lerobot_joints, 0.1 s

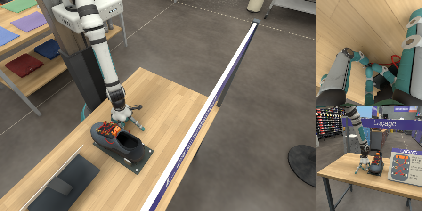R joints 23 69 90 0 22 68, 546 -209 4, 0 0 -100, -3 -100 0, 14, tips 0 -15 133, 113 -37 129, 9 12 132, -9 12 132, -112 -37 129. Torso joints 859. Base. Camera 1028 -482 849, -39 46 -80, 76 65 0
{"j1.pos": 23.4, "j2.pos": 68.8, "j3.pos": 89.6, "j4.pos": 0.3, "j5.pos": 21.9, "j6.pos": 67.8, "grip.pos": 9, "thumb_x.pos": 0.0, "thumb_y.pos": -15.1, "thumb_z.pos": 132.7, "index_x.pos": 113.1, "index_y.pos": -36.6, "index_z.pos": 128.9, "middle_x.pos": 8.7, "middle_y.pos": 11.8, "middle_z.pos": 132.4, "ring_x.pos": -8.7, "ring_y.pos": 11.7, "ring_z.pos": 131.8, "little_x.pos": -112.5, "little_y.pos": -36.9, "little_z.pos": 128.9, "t1.pos": 858.9, "forward.pos": 0.0, "left.pos": 0.0, "turn_left.pos": 0.0}

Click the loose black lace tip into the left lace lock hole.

{"j1.pos": 23.5, "j2.pos": 68.8, "j3.pos": 89.6, "j4.pos": 0.3, "j5.pos": 21.8, "j6.pos": 67.6, "grip.pos": 9, "thumb_x.pos": 0.0, "thumb_y.pos": -15.6, "thumb_z.pos": 131.9, "index_x.pos": 113.2, "index_y.pos": -36.7, "index_z.pos": 129.3, "middle_x.pos": 8.9, "middle_y.pos": 12.2, "middle_z.pos": 132.2, "ring_x.pos": -8.6, "ring_y.pos": 12.5, "ring_z.pos": 131.9, "little_x.pos": -112.9, "little_y.pos": -36.6, "little_z.pos": 128.6, "t1.pos": 858.8, "forward.pos": 0.0, "left.pos": -0.1, "turn_left.pos": 0.0}
